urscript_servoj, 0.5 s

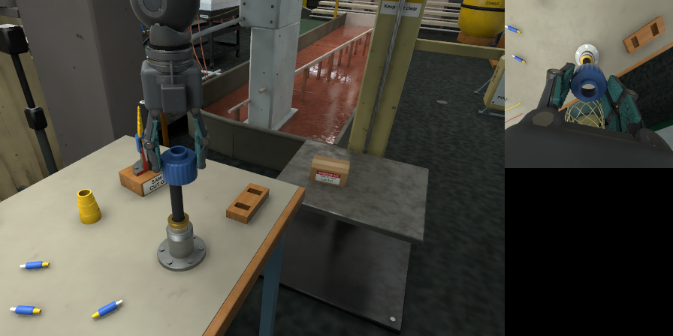R joints 134 28 28 100 -51 -54 -112, 769 -235 234, 1 0 -100, -51 -86 -1, 57. Torso joints 674. Camera 346 19 513, 60 -60 -53, -69 -72 4
servoj([2.3449, 0.4974, 0.4853, 1.7503, -0.8889, -0.9449, -1.9605])
rq_move(125)
set_torso([0.674])

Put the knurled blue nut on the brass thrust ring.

servoj([2.3546, 0.5371, 0.5177, 1.8126, -0.9454, -0.9560, -2.0993])
rq_move(146)
